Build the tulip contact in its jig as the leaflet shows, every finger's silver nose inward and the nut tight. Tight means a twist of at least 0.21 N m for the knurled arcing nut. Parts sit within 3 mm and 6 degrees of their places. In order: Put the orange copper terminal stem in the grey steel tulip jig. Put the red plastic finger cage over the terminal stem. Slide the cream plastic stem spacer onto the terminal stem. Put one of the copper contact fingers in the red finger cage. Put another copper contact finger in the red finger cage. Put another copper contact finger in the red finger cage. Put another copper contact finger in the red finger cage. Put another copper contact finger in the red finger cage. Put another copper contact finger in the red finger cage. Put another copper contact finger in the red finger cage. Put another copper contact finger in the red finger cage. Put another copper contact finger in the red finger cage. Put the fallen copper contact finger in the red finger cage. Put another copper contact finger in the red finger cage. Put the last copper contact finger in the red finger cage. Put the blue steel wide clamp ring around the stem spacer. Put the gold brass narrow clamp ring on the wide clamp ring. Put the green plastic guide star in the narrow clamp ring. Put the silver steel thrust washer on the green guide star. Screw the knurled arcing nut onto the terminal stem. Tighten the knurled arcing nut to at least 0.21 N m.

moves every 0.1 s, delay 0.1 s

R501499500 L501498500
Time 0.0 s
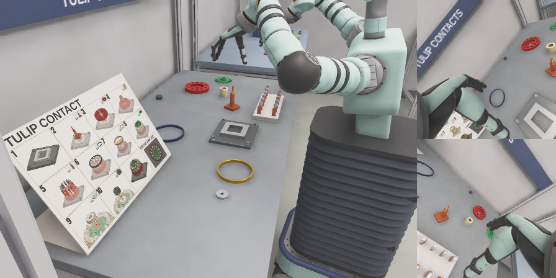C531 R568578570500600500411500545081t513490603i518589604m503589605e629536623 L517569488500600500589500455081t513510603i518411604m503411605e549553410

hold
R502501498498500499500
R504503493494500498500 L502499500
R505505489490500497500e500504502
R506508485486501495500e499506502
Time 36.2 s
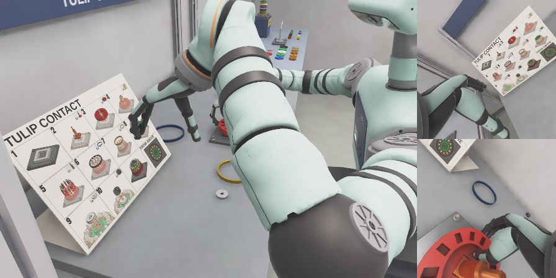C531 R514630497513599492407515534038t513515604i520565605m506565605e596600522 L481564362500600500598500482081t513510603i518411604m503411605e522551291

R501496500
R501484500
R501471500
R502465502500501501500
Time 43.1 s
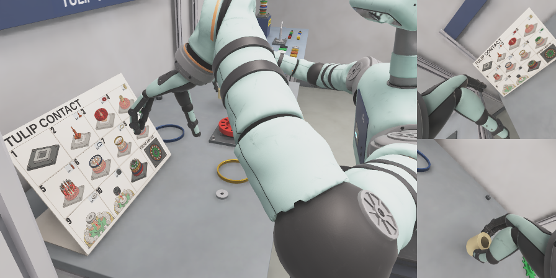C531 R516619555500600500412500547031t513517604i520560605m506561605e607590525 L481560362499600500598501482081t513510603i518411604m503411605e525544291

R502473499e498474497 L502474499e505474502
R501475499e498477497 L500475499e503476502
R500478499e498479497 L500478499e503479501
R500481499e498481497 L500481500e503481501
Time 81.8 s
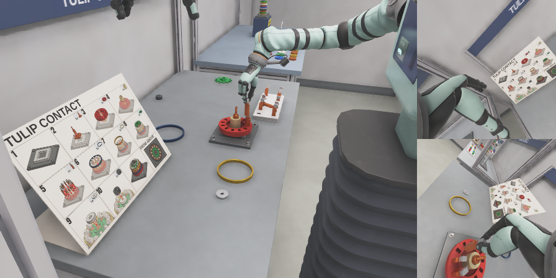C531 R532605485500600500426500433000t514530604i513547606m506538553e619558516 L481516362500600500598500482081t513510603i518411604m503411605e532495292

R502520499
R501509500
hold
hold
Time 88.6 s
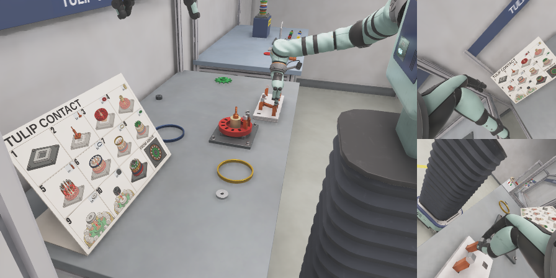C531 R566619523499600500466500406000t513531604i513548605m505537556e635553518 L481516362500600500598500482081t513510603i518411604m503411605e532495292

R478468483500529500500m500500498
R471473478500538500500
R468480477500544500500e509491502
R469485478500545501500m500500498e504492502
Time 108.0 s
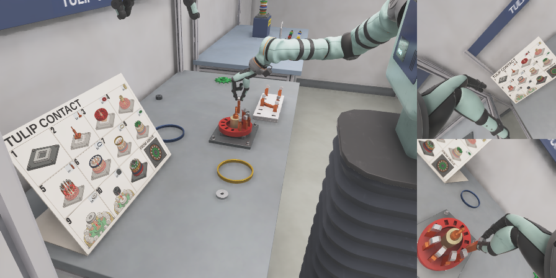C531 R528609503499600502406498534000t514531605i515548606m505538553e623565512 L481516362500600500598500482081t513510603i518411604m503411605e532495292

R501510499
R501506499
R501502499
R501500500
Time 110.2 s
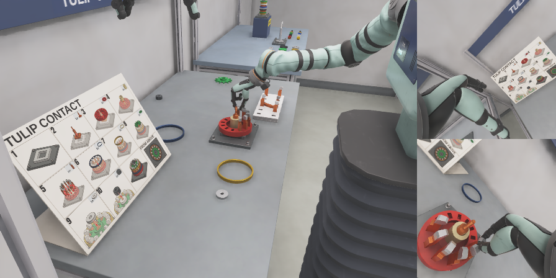C531 R528617503499600504406498535000t514531605i514549606m505538553e623569509 L481516362500600500598500482081t513510603i518411604m503411605e532495292

Rt500498500i500502500
Rt500498500i500502500
Rt500494500i499505500m500500501
Rt500496500i499503500m500499504
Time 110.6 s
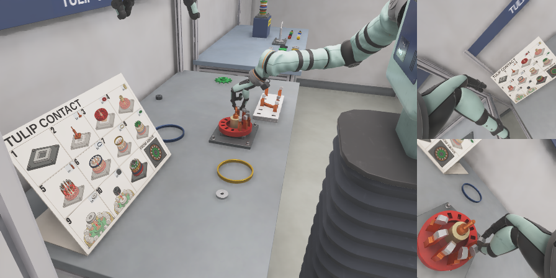C531 R528618504499600504406498535004t514528605i514552606m505538553e623569509 L481516362500600500598500482081t513510603i518411604m503411605e532495292

Rm500500505
Rt499499500m500497505
R501496499m500499505
R502485500500497500500i499500499
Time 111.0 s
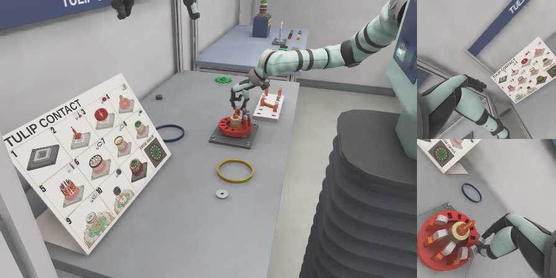C531 R528617503499600504406498535006t513526605i514554606m505536559e623569509 L481516362500600500598500482081t513510603i518411604m503411605e532495292

R505474503500491499500m500501503
R518471511499476496500m500500502
R531474519498462494500m500500502
R541483526498456494500m500500501e527446523
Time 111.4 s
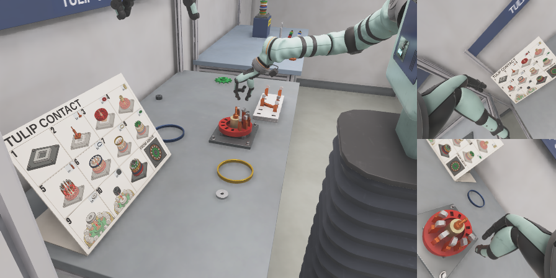C531 R536606508503600504400503501007t513526605i513554605m505536562e630553519 L481516361500600500598500482081t513510603i518411604m503411605e532495292

R546494531499455494500e523463512
R547503532500454494500e516482504
R547510530501454494500e509497500
R545518528503454495500
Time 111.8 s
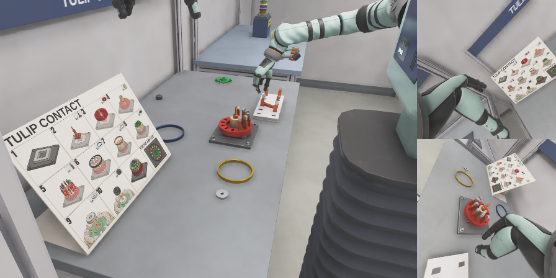C531 R556607521508599509423512437007t513525605i513554605m505536562e638543522 L481515362500600500598500482081t513510603i518411604m503411605e532495292

R540524525503456495500
R528525516503466496500
R516523508503477497500
R508513503502488498500
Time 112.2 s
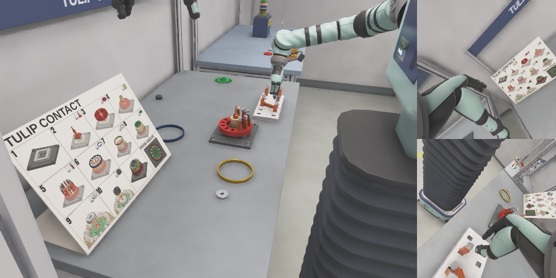C531 R569618529505598517465518408007t513525605i513554605m505536562e636548520 L481516362500600500598500482081t513510603i518411604m503411605e532495292

R504504500501495499500
hold
hold
hold
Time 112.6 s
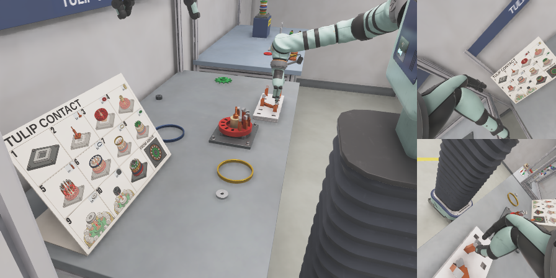C531 R569620530506598518469519407007t513525605i513554605m505536562e635549520 L481516362500600500598500482081t513510603i518411604m503411605e532495292

hold
R501505500t500506500i500496501
R501511501
R501509501t500507499i500495500
R502505500t500506499i501493499
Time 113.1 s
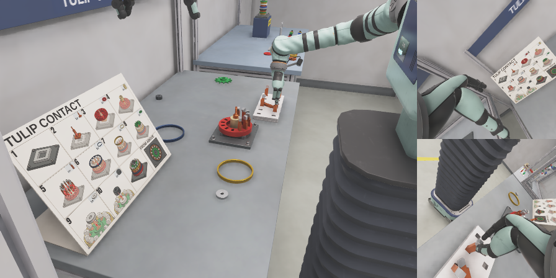C531 R569623530506598518469519407002t513530605i513551606m505536562e634551519 L481516362500600500598500482081t513510603i518411604m503411605e532495292

R502502499500500501500t500501499i501493499
R501499499t501504499i501496499
Rt501508497i501493497m500500498
Rt502512496i502491496m500500497
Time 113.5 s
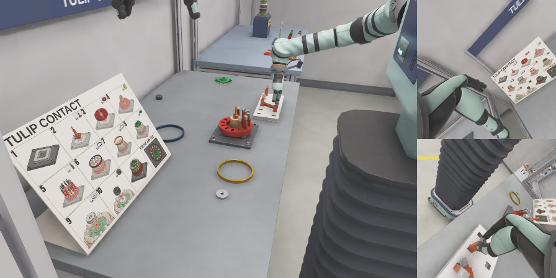C531 R570624530505598518469519407000t513530605i513548606m505536562e634552519 L481516362500600500598500482081t513510603i518411604m503411605e532495292

Rt501512496
Rt501511497m500500497
R500498499t501510497m500500497
hold
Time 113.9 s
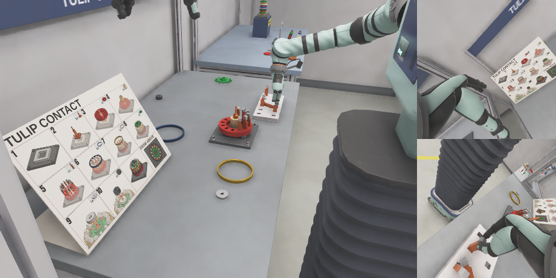C531 R570624530505598518469519407000t513531604i514548605m505536559e634552519 L481516362500600500598500482081t513510603i518411604m503411605e532495292

hold
R500489498m500500497
R498479497500502500500
R490470493499510500500
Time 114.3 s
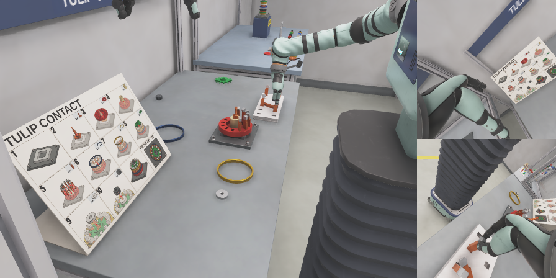C531 R569621530505598518469519407000t513531605i514548605m505537556e635549520 L481516362500600500598500482081t513510603i518411604m503411605e532495292

R478464487497519501500m500500498
R466464480496524502500
R457468474495526503500
R452473471495526504500m500501499
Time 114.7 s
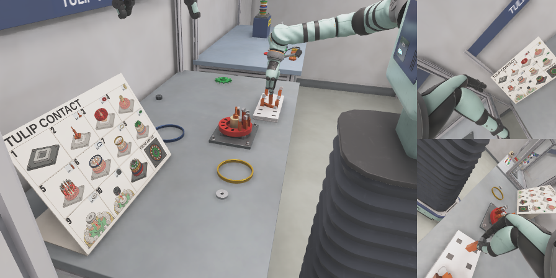C531 R557607524508599512442514420000t513531605i514548605m506537554e632544522 L481515362500600500598500482081t513510603i518411604m503411605e532495292

R451477470496526504500
R450481470497528504500
R450487470497529505500
R457498474497528506500
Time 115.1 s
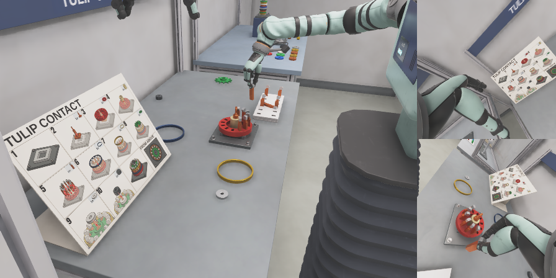C531 R535599511506600504414507450000t513531605i514548605m506538553e622545522 L481516362500600500598500482081t513510603i518411604m503411605e532495292

R466509478498525506500
R482518487499515504500
R495521495500506502500
R501515500
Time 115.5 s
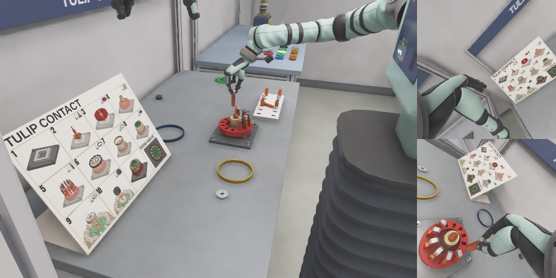C531 R522604503501600500403501477000t513531605i514548605m506538553e616552518 L481516361500600500598500482081t513510603i518411604m503411605e532495292

R501505500
R501500500501500501500
Rt503510497
hold
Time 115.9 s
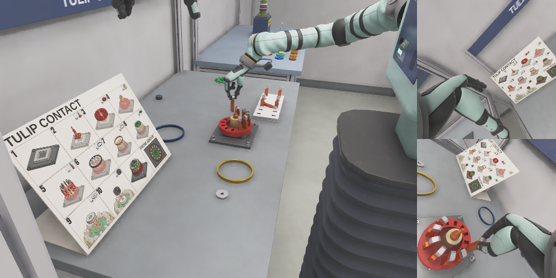C531 R522607504500600500403500477000t513531605i514548605m506538553e616553518 L481516362500600500598500482081t513510603i518411604m503411605e532495292

hold
R502505499501504502500
R502511500501508504500
R502511500501506503500
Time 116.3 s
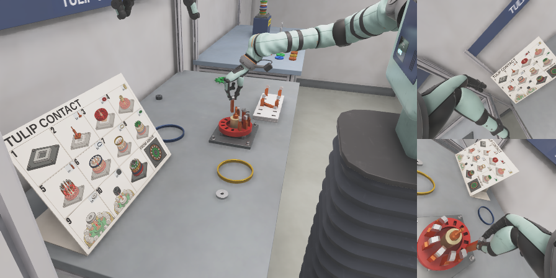C531 R522609504498600501402499482000t514531605i514548605m506538553e618556517 L481516362500600500598500482081t513510603i518411604m503411605e532495292

R502509499
R501505499
hold
hold
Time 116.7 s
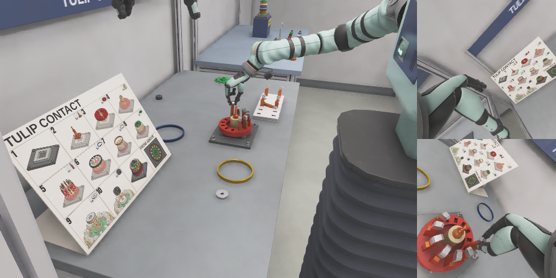C531 R522613504497600502401497485000t514531605i514548605m506538553e618558516 L481516362500600500598500482081t513510603i518411604m503411605e532495292

hold
hold
R501500500500499500500
R501502500501497499500
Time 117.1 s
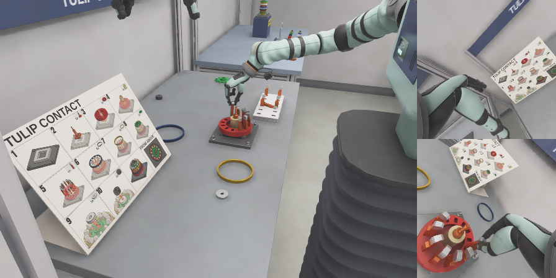C531 R522613504497600502401497485000t514531605i514548605m506538553e618558516 L481516362500600500598500482081t513510603i518411604m503411605e532495292

R501503499501497499500
R501503499
R501503499
R501503500
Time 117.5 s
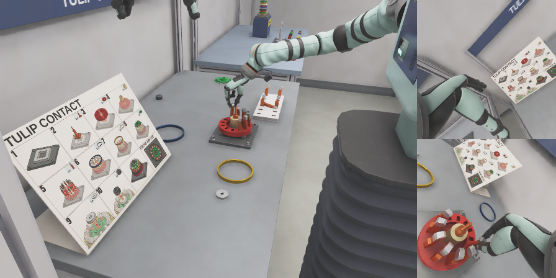C531 R522615504498600503402498482000t514531605i514548605m506538553e618558516 L481516362500600500598500482081t513510603i518411604m503411605e532495292

R501503500
R501504499
R501503499
R501500500
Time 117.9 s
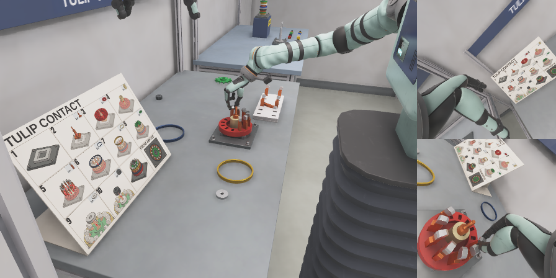C531 R522618504498600503402498482000t514531605i514548605m506538553e617559515 L481516362500600500598500482081t513510603i518411604m503411605e532495292

hold
hold
Rt500508498i500493498
Rt500503499i500498499
Rt500499500i500501500
